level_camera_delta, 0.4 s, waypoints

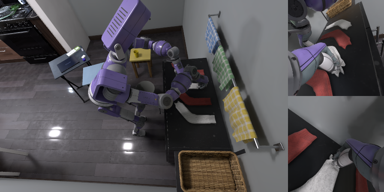R 313 933 637, 1 100 0, 100 -1 -4, 0, tips 16 39 125, 22 51 126, 7 51 126, -12 47 122. L 154 933 728, 0 100 0, -49 0 87, 0, tips 13 -37 125, 19 -51 126, 4 -50 125, -12 -47 122. Base. Camera 1750, -13 84 52, 99 15 0

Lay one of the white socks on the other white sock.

R499491498t505544474i497473486m498487493r500500500 L500492499500500500501t508456475i499527486m501512493r500499500 B500500500
